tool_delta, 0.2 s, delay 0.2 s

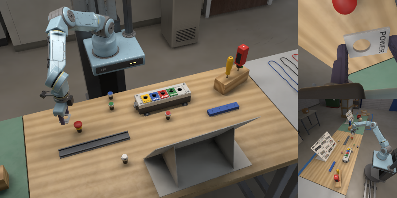R -384 1048 977, 0 100 0, -8 0 -100, 53. Base. Camera 1170, -1 70 71, 100 2 0

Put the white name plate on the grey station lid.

R612440499500500489491 B500500500
